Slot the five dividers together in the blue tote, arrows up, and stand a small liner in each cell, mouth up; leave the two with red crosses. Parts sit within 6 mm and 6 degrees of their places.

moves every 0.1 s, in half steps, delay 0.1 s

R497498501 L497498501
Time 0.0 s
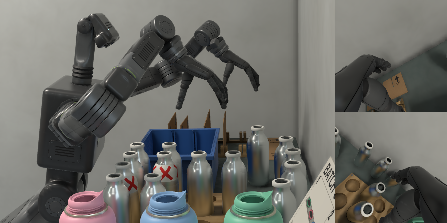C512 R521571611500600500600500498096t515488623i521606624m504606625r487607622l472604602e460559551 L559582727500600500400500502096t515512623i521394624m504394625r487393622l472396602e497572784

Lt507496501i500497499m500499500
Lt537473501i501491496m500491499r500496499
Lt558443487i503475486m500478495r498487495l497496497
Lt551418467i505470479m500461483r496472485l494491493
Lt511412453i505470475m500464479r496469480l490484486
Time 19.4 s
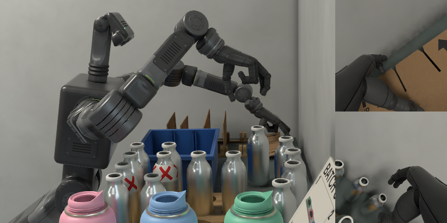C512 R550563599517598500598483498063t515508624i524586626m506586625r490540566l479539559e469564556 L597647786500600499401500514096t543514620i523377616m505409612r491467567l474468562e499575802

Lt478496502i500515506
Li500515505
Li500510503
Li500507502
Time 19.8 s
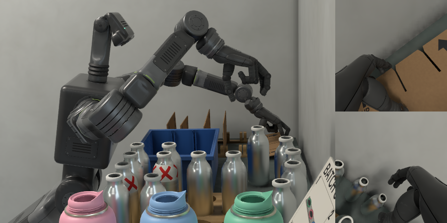C512 R550563599517598500598483498063t515508624i524586626m506586625r490540566l479539559e469564556 L597647786500600499401500514086t517506625i522400626m505409612r491467567l474468562e499575802

hold
Li500502500
hold
hold
L495496502
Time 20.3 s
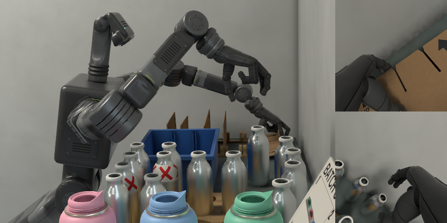C512 R550563599517598500598483498063t515508624i524586626m506586625r490540566l479539559e469564556 L597647786500600499401500514083t515506624i522405627m505409612r491467567l474468562e499574802

L493490501
L490488502e495506507
L490490502i500501500e495508507
L490492502i500502500e496504505
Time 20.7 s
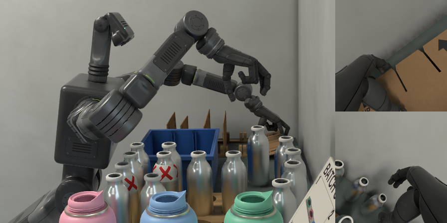C512 R550563599517598500598482498063t515508624i524586626m506586625r490540566l479539559e469564556 L596645786500600499401500514083t515506624i522405627m505410611r491467567l474468562e498574803

L490490502
L490490502
L490490502i500501500
L490490502
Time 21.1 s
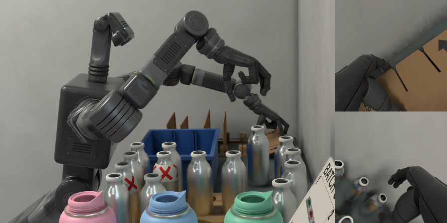C512 R550563599517598500598483498063t515508624i524586626m506586625r490540566l479539559e469564556 L596643786500600499401500514083t515506624i522406627m505409611r491467567l474468562e497574804

L489492504
L490496502
hold
hold
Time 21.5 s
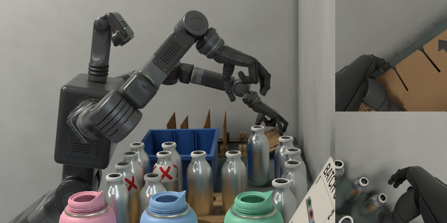C512 R550563599518598500598482498063t515508624i524586626m506586625r490540566l479539559e469564556 L595641786500600499401500514083t515506624i522406627m505409611r491467567l474468562e496573805

hold
hold
hold
hold
hold
hold
hold
hold
hold
hold
hold
hold
hold
Lm500507500
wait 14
Lm500507499
hold
hold
Li499499499m500506500
Li499507500
hold
Li500506501m500507500
Li500504501
hold
hold
hold
hold
Lt500484500i500505500m500496500
Lt499478501m500494500
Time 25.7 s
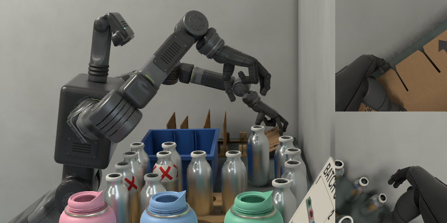C512 R550563599517598500598483498063t515508624i524586626m506586625r490540566l479539559e469564556 L595640786500600499401501514082t515506624i522408627m505410612r491467567l474468562e496573805

Lt499478500m500497503
Lt500487499m500506504
Lm500506505
Lm500506504
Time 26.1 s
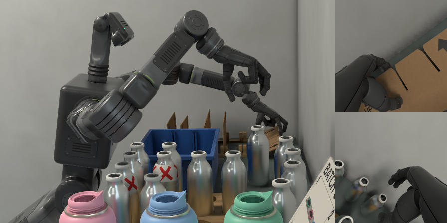C512 R550563599518598500598482498063t515508624i524586626m506586625r490540566l479539559e469564556 L595641786500600499401500513061t515483625i522407626m505406614r491467567l474468562e496573805

L495502502m499506504
Lm499507504
Lm499507504
Lm500508503
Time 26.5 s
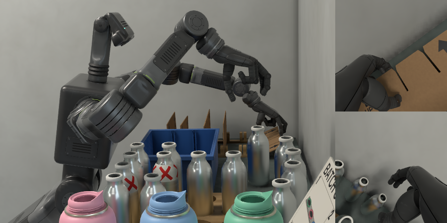C512 R550563599517598500598483498063t515508624i524586626m506586625r490540566l479539559e469564556 L595641786500600499401500514056t515480624i522409626m504409620r491467567l474468562e496573805

Lm501501500
Lm501497498
L496498500m500498499l498500500
L490486502m500498498
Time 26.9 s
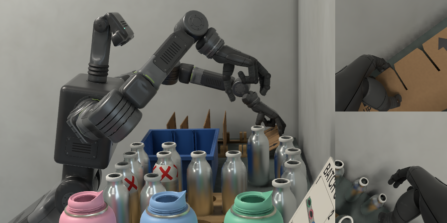C512 R550563599518598500598482498063t515508624i524586626m506586625r490540566l479539559e469564556 L594641786500600499401500513054t515480624i522409626m504412620r491467567l474468562e496573805

L483472504m500498499
L479466504l498500501
L477466503
L475470502
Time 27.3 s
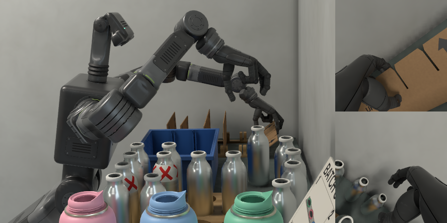C512 R550563599518598500598482498063t515508624i524586626m506586625r490540566l479539559e469564556 L591636787500600499401500513055t515480624i522410626m504410619r491467567l474468562e493572807

L474470504
L472472505
L470474504
L468476503
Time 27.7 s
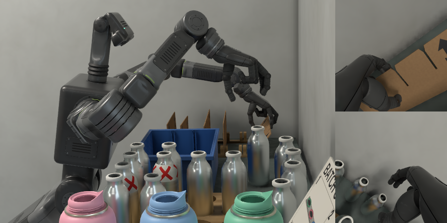C512 R550563599517598500598483498063t515508624i524586626m506586625r490540566l479539559e469564556 L586630787499600500401500513054t515480624i522412627m504410619r491467567l474468562e488570810

L466478503m500500501e471492516
Re498498499 L466480503e472492514
L468484503m500502502
L479492504
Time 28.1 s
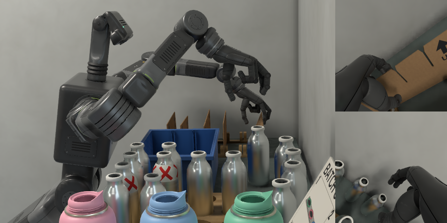C512 R550563599518598500598482498063t515508624i524586626m506586625r490540566l479539559e468563556 L580626788500600500401500513054t515480624i522412627m504410620r491467567l474468562e481568814

Lm500502501
Lm500503501
L498498499
Lt500493500i500501500m500503501
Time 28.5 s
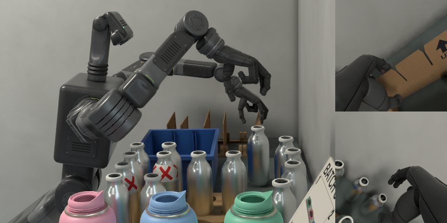C512 R550563599517598500598483498063t515508624i524586626m506586625r490540566l479539559e469564556 L577625788499600499401499513053t515480624i522412627m504413622r491467567l474468562e479569815

Lt500492500i500506500m499503501
Lt500492500
Lt500495500i500506500m499503501
Li500506500m500503501
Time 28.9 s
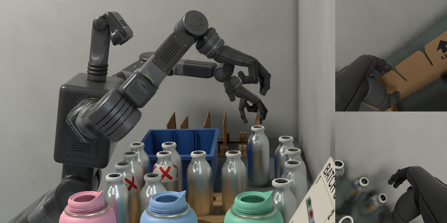C512 R550563599518598500598482498063t515508624i524586626m506586625r490540566l479539559e469564556 L577625788499600499401499513041t515472624i522418627m503416623r491467567l474468562e479569815

Li500506500
Li500506500m500503501
Li500506499m500503501
Lt500501500i500506499
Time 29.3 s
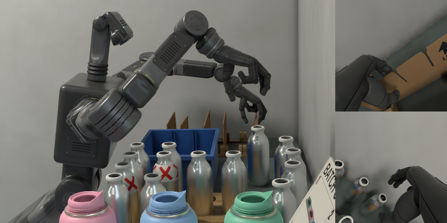C512 R550563599518598500598482498063t515508624i524586626m506586625r490540566l479539559e469564556 L577625788499600499401499513034t515471624i522425627m503420624r491467567l474468562e479569815

Li500505499m500503501
Li500504500m500503501
Li500503500
Li500503500m500503501
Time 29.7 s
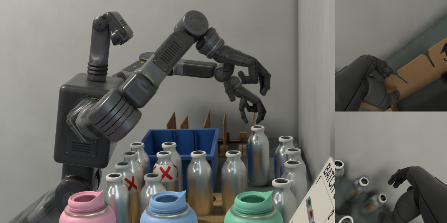C512 R550563599517598500598482498063t515508624i524586626m506586625r490540566l479539559e469564556 L577625788499600499401499513030t515471624i522431626m503423625r491467567l474468562e479569815

Li500504500m500503501
hold
Lt500497500i500504500m501503499
Lt499492499i500506498m500503501
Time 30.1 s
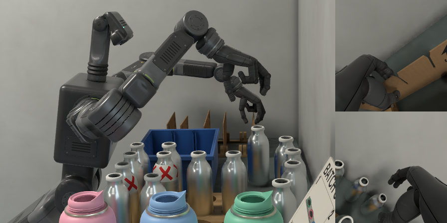C512 R550563599517598500598483498063t515508624i524586626m506586625r490540566l479539559e469564556 L577625788499600499401499513026t515471624i521435626m504426626r491467567l474468562e479569815

Lt500488497i500506498m500506498
Lt501488497i500506498m500506498
Lt502489497i500506498m500506498
Lt502491498i500506498m500506498
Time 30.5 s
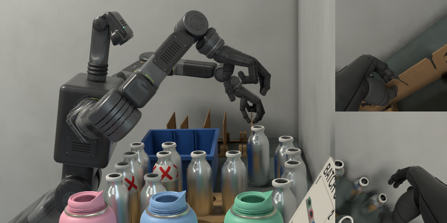C512 R550563599517598500598483498063t515508624i524586626m506586625r490540566l479539559e469564556 L577625788499600499401499513009t515461622i521441624m504432625r491467567l474468562e479569815

Lt502491497i500506498m500506498
Lt502489496m500505498
Lt502488494m500505498
Lt502487494m500505497
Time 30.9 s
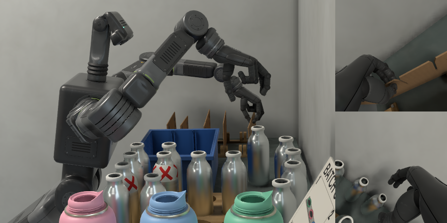C512 R550563599517598500598483498063t515508624i524586626m506586625r490540566l479539559e469564556 L577625788499600499401499513000t517455621i522442624m504439622r491467567l474468562e479569815

Lm501505497
Lt501489495i499505498m501504498
hold
L498496499
L497472501
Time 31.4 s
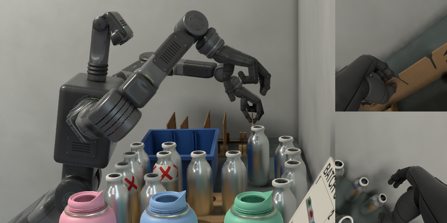C512 R550563599517598500598482498063t515508624i524586626m506586625r490540566l479539559e469564556 L577625788499600499401499513000t517454621i522441624m504440621r491467567l474468562e479569815

L498438499
L498410499
L498396499e502466490
L498392499e503464488
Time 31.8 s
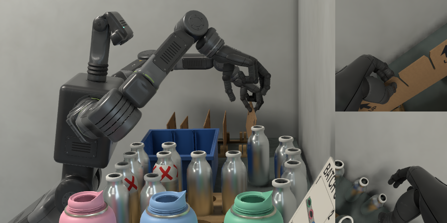C512 R550563599518598500598482498063t515508624i524586626m506586625r490540566l479539559e469564556 L577612788500600499401500513000t517454620i522440624m505441621r491467567l474468562e478566815

R498498499 L499390497e506464485
L498392486e511460481
L497402468e515458476
L496418439501498498500e516458474
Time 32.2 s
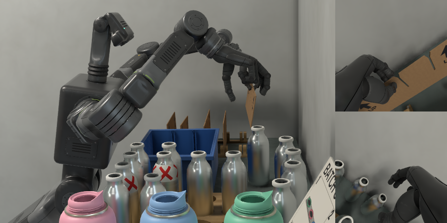C512 R550563599517598499598483498063t515508624i524586626m506586625r490540566l479539559e469564556 L577590787499600499401500513000t517454620i522440624m505441621r491467567l474468562e479558812

L494442414501496498500e516462474
L492462400501496498500e519464471
L493470396499496497500e521464468
L493472396e522464464
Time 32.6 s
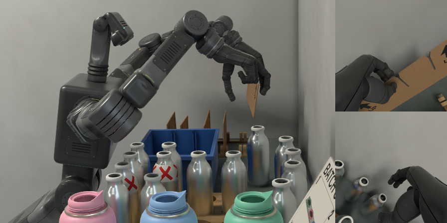C512 R550563599518598500598482498063t515508624i524586626m506586625r490540566l479539559e469564556 L576578768501600500401501511000t517454620i522440624m505441621r491467567l474468562e483550806

L493472396499496497500e525462458
L493470396e525460452
L493472396499496497500e527462449
L491476396e527464444
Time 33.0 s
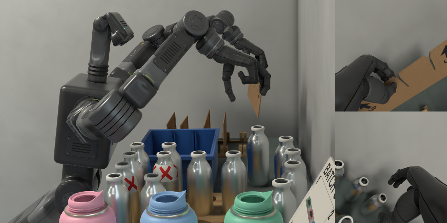C512 R550563599517598500598483498063t515508624i524586626m506586625r490540566l479539559e469564556 L576573746502600500400502508000t517454620i522440624m505441621r491467567l474468562e488542797

L491482396499496497500e526466441
L493490396499496497500e528468436
L493494396499496497500e527470433
L492500394e527474429
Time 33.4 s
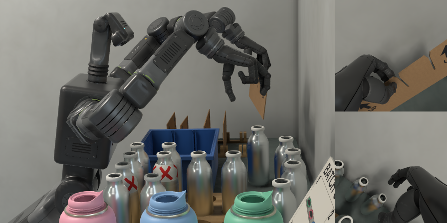C512 R550563599518598500598482498063t515508624i524586626m506586625r490540566l479539559e469564556 L575570724504600499400504506000t517454620i522440624m505441621r491467567l474468562e493534785

L492502394499496497500e527480424
L493502407e522484431
L494502425499498497500e517488442
L496498459
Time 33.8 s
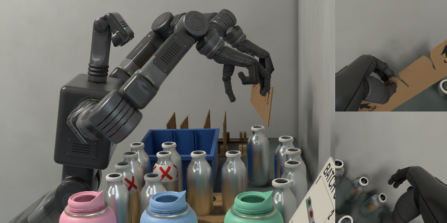C512 R550563599517598500598483498063t515508624i524586626m506586625r490540566l479539559e469564556 L574571704505600499400505503000t517454620i522440624m505441621r491467567l474468562e499529769

L496498485
L497498501498500499500
hold
hold
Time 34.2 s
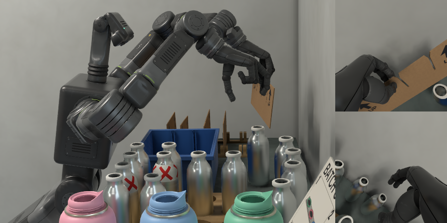C512 R550563599518598500598482498063t515508624i524586626m506586625r490540566l479539559e469564556 L573571698506600499400506503000t517454620i522440624m505441621r491467567l474468562e500528765

B495501499
B485504496
L494496504 B472508493
B460511491
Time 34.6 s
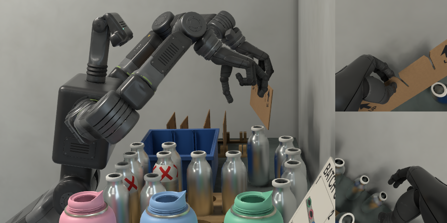C512 R547564598517599500599483497063t515508624i524586626m506586625r490540566l479539559e466564557 L571572698505600499400505504000t517454620i522440624m505441621r491467567l474468562e498528766

B450513489
B443515487
B438517485
B438517485
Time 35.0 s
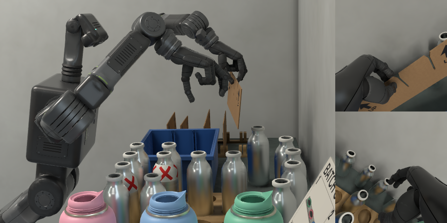C512 R524563601518598499598482494063t515508624i524586626m506586625r490540566l479539559e441564561 L551571700506600498400506507000t517454620i522440624m505441621r491467567l474468562e480528770

B439517486
B444515487
B450514488
B459511490
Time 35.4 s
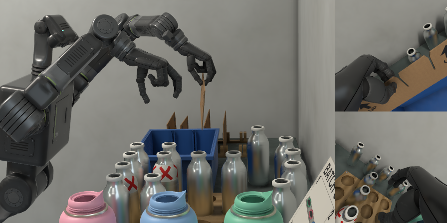C512 R491562606518598498598482490063t515508624i524586626m506586625r490540566l479539559e411564569 L523571703506600498401506511000t517454620i522440624m505441621r491467567l474468562e458529775

B469508493
B483504496
hold
hold
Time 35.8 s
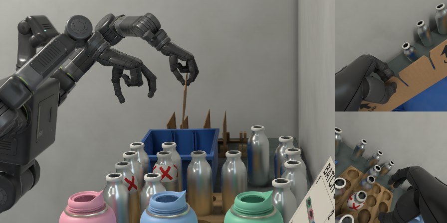C512 R478562608518598498598482488063t515508624i524586626m506586625r490540566l479539559e394564573 L511570704506600498401507513000t517454620i522440624m505441621r491467567l474468562e447529778

hold
hold
hold
hold
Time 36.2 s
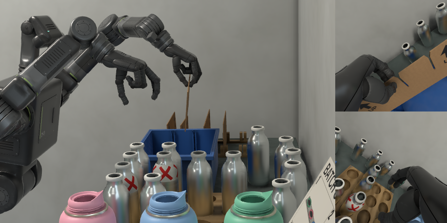C512 R480563607517599498598483488063t515508624i524586626m506586625r490540566l479539559e395564573 L514571703506600498401506513000t517454620i522440624m505441621r491467567l474468562e447529778

hold
hold
R499498502 L501528507493504495500
L499554513487508490500
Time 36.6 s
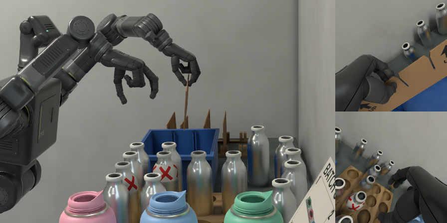C512 R479563607517598498598482488063t515508624i524586626m506586625r490540566l479539559e394564573 L513571704506600498401506513000t517454620i522440624m505441621r491467567l474468562e447529778

L496570518481508487500
L498566514481508487500e505528548
L496552509488506493500
L497532503495504498500
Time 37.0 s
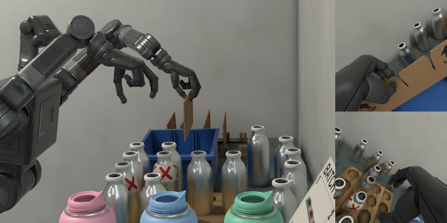C512 R479562608517598498598482488063t515508624i524586626m506586625r490540566l479539559e394564573 L513586706514598485403517518000t517454620i522440624m505441621r491467567l474468562e448534788

L497522501
L498518504
L499516506
L500514509
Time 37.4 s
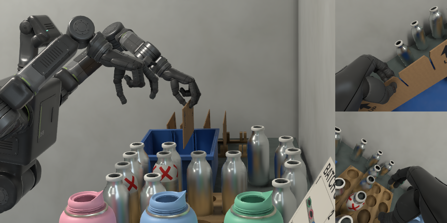C512 R479563607517598498598483488063t515508624i524586626m506586625r490540566l479539559e394564573 L513591706514598484403517519000t517454620i522440624m505441621r491467567l474468562e449537790

L499514506503500499500
L499514502
L496514498504500500500
L496514498505500498500
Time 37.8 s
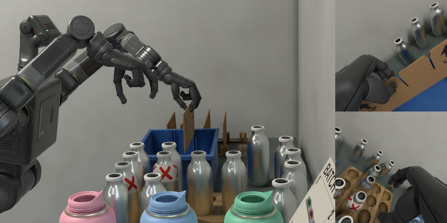C512 R479563607517598498598482488063t515508624i524586626m506586625r490540566l479539559e394564573 L513594706515598485403517519000t517454620i522440624m505441621r491467567l474468562e450538790

L497512497505500498500
L497516497504500500500e504496482
L499518497504500500500
L497516497
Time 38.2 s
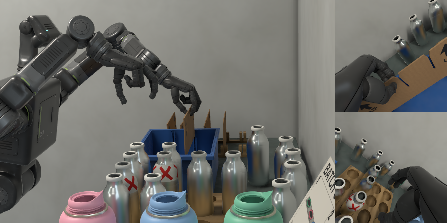C512 R479563607517598498598483488063t515508624i524586626m506586625r490540566l479539559e394564573 L513597706516598489403518519000t517453620i522440624m505441621r491467567l474468562e451538788

L497510497502500501500
hold
hold
hold
L496514498503500499500
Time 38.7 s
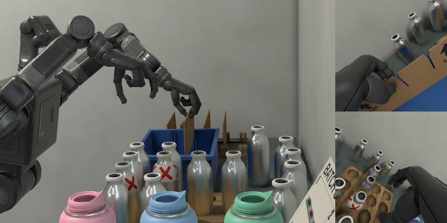C512 R479563607517598498598482488063t515508624i524586626m506586625r490540566l479539559e394564573 L513599705516598490403517519000t517453620i522440624m505441621r491467567l474468562e451538786

L496528498503502497500
R499498502 L496540498503502497500
L496548498
L496554498e516518488
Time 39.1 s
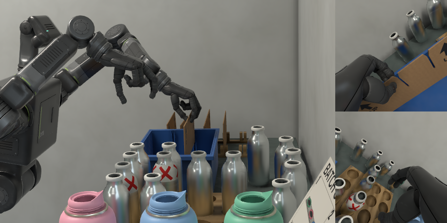C512 R479563607517598498598482488063t515508624i524586626m506586625r490540566l479539559e394564573 L513604705517598492404519520000t517453620i522440624m505441621r491467567l474468562e453539785

L498558499
L497560501
L496558500
L496550500
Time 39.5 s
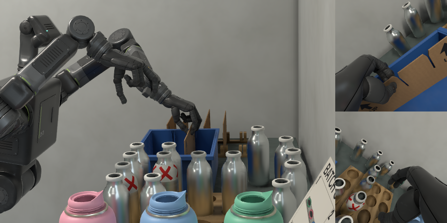C512 R479563607517598498598482488063t515508624i524586626m506586625r490540566l479539559e394564573 L513615705518598492404519520000t517453620i522440624m505441621r491467567l474468562e456544784

L498540499
L498532499e509512489
L497524501e507508490
L497514501
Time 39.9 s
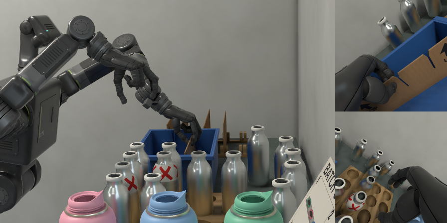C512 R479563607517598498598482488063t515508624i524586626m506586625r490540566l479539559e394564573 L513623705517598492404519520000t517453620i522440624m505441621r491467567l474468562e459548783

L497506501
hold
hold
Lt501505500i499497500m501497500l502499501
Lt503505500
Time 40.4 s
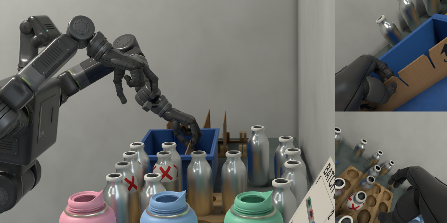C512 R479563607517598498598482488063t515508624i524586626m506586625r490540566l479539559e394564573 L513625705518598492404519521000t517453620i522440624m505440621r491467567l474468562e459549783

Lt504505500
Lt501507501i500497500m500497499l502500501
Lt497510502m499496500
Li500496501m499495502
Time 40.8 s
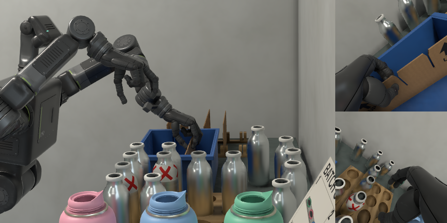C512 R479563607517598498598483488063t515508624i524586626m506586625r490540566l479539559e394564573 L513626705517598492404518521009t520460620i521436624m505437621r491467567l476468563e459549783

Lt497506502i500497501m499499501l501500500
Lt498504501m500501501
Lt499504502m500501501
Lt499505502l501499500
hold
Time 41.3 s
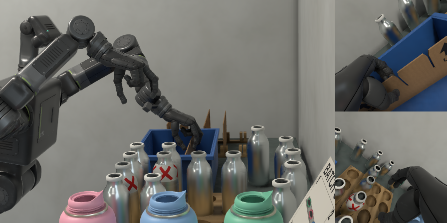C512 R479563607517598498598482488063t515508624i524586626m506586625r490540566l479539559e394564573 L513625705517598492404518521022t516471624i521433625m504434623r491467567l477468563e459549783

Lt499503501m500499501
Ll501500500
hold
Lm500499501l501500500
L500498504l501500500
hold
Ll501500500
hold
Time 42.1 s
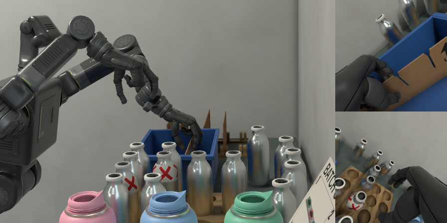C512 R479563607517598498598482488063t515508624i524586626m506586625r490540566l479539559e394564573 L513625705517598492404518521026t515474625i521433625m504433625r491467567l479467563e459549783

hold
L497466501l501499500
L499434506
L504418526502498501500
L510426552l501500500e464466541
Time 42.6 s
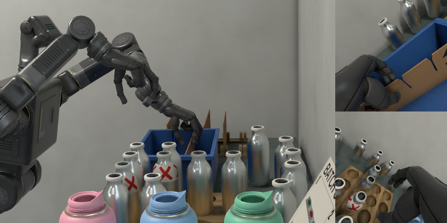C512 R479563607517598498598483488063t515508624i524586626m506586625r490540566l479539559e394564573 L513619705517598492404518521027t515474625i521433625m504432625r491467567l480467562e457546784

L516448577500498504500
L522474595501498507500e476522575
L526490605501498507500l501500500
L525492607502498505500
